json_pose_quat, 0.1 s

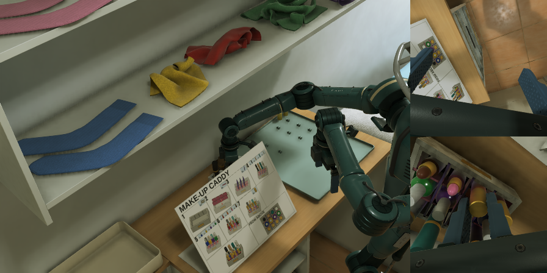R 565 -419 80, 0 0 -100, 18 98 0, 21. L 351 -32 330, 0 0 -100, 0 100 0, 110. Base. Camera 799 1001 1362, -8 -79 -61, -98 19 -12
{"right": {"position": [0.565, -0.419, 0.080], "rotation": [0.000, -0.089, -0.996, -0.001], "gripper": 0.021}, "left": {"position": [0.351, -0.032, 0.330], "rotation": [0.000, 0.000, 1.000, 0.000], "gripper": 0.110}, "base": [0.000, 0.000, 0.000]}

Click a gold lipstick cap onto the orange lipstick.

{"right": {"position": [0.565, -0.419, 0.079], "gripper": 0.036}}
